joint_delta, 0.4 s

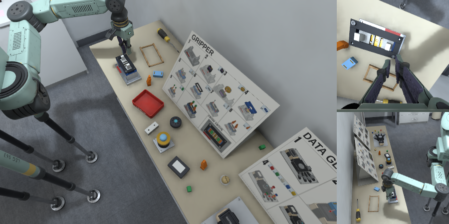R joints -96 96 79 109 81 98 130, 575 306 91, 0 0 -100, -58 81 0, 12. Torso joints 617. Base. Camera 593 -456 784, 12 48 -87, 97 -23 0

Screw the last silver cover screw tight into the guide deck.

R481498494522495500494500 B500500500
